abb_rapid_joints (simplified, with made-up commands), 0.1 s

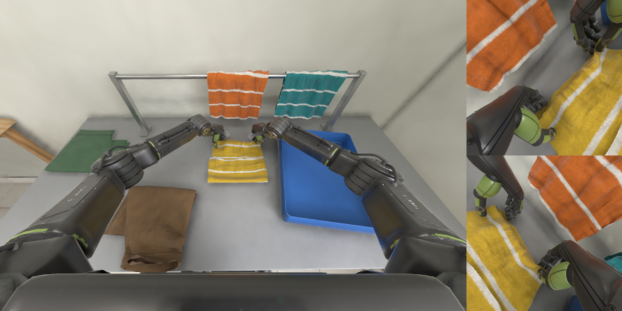R joints 59 27 -71 72 41 -48 31, 633 -114 38, 8 0 -100, 94 34 8, 0, tips 18 45 122, 22 59 126, 4 57 125, -12 52 122, -27 54 109. L joints 62 17 -74 58 48 -46 26, 647 74 17, 1 0 -100, -94 35 -1, 47, tips 15 -16 125, 21 -78 125, 4 -78 125, -12 -78 122, -28 -80 110. Torso joints 430. Base. Head 0 52. Camera 100 0 612, 61 0 -79, 0 -100 0
T_ROB_R: MoveAbsJ [58.8,26.8,-71.4,72.3,41.1,-47.7,31.2], v10, fine, tool0;
T_ROB_R: g_MoveTo 0.0;
T_ROB_R: Set_thumb [17.7,44.6,121.8];
T_ROB_R: Set_index [21.6,59.0,125.7];
T_ROB_R: Set_middle [4.0,56.5,124.5];
T_ROB_R: Set_ring [-12.3,52.2,121.9];
T_ROB_R: Set_little [-27.5,53.8,109.2];
T_ROB_L: MoveAbsJ [61.8,16.9,-74.5,57.8,47.6,-46.2,26.2], v10, fine, tool0;
T_ROB_L: g_MoveTo 47.1;
T_ROB_L: Set_thumb [14.9,-15.7,124.6];
T_ROB_L: Set_index [21.0,-77.8,125.3];
T_ROB_L: Set_middle [3.6,-77.7,125.0];
T_ROB_L: Set_ring [-12.4,-78.5,121.5];
T_ROB_L: Set_little [-28.0,-80.1,109.5];
Set_torso [429.9];
Set_base [0.0,0.0,0.0];
Set_head [0.0,52.1];

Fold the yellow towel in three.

T_ROB_R: MoveAbsJ [58.8,26.8,-71.4,72.2,41.1,-47.7,31.2], v10, fine, tool0;
T_ROB_R: Set_thumb [17.2,57.9,115.9];
T_ROB_R: Set_index [20.4,45.0,120.5];
T_ROB_R: Set_middle [4.3,52.7,122.8];
T_ROB_R: Set_ring [-12.3,52.1,121.9];
T_ROB_R: Set_little [-27.4,53.7,109.2];
T_ROB_L: MoveAbsJ [61.5,16.7,-74.5,57.2,47.5,-45.8,26.0], v30, fine, tool0;
T_ROB_L: g_MoveTo 46.9;
T_ROB_L: Set_thumb [15.0,-16.3,124.2];
T_ROB_L: Set_middle [3.6,-77.9,125.0];
T_ROB_L: Set_ring [-12.7,-78.7,121.5];
T_ROB_L: Set_little [-28.0,-80.3,109.5];
Set_base [-0.1,0.0,0.0];
